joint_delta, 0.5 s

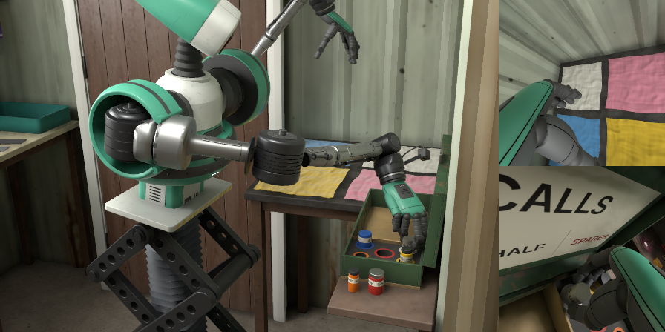R joints 87 -16 -97 55 -129 97 -64, 532 124 851, 0 0 -100, 72 -69 0, 27, tips 15 25 125, 24 67 125, 6 67 126, -10 43 56, -22 42 51. L joints -66 61 124 106 85 -115 20, 191 590 1172, -15 -13 -98, -76 -62 20, 96, tips 15 12 123, 21 -106 124, 4 -106 125, -13 -107 122, -28 -104 102. Torso joints 236. Base. Camera 770 -1115 1487, -43 83 -34, 89 45 -3

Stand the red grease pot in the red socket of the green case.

R500500500500500500500510t500495500i500505500m500505499r500498507l501498509
